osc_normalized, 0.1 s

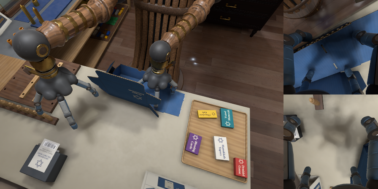R 704 -193 976, 11 -2 -99, -66 75 -9, 195, tips 0 -110 179, 110 0 179, 0 110 179, -110 0 179. L 466 117 818, 7 2 -100, -27 96 0, 155, tips 0 85 177, 77 0 179, 0 -89 176, -76 0 179. Base. Camera 879 185 1555, -45 -16 -88, -31 95 -2

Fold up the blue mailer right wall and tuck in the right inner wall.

[0.006, 0.123, -0.070, -0.001, 0.032, 0.006, -1.00, 0.000, 0.000, 0.000, 0.000, 0.000, 0.000, 0.000, 0.000, 0.000, 0.000, 0.000, 0.000, 0.000, 0.000, 0.000, 0.000, 0.000, 0.000, -0.43, 0.000, 0.000, 0.000, 0.000, 0.000, 0.000, 0.000, 0.000, 0.000, 0.000, 0.000, 0.000, 0.000, 0.000, 0.000]
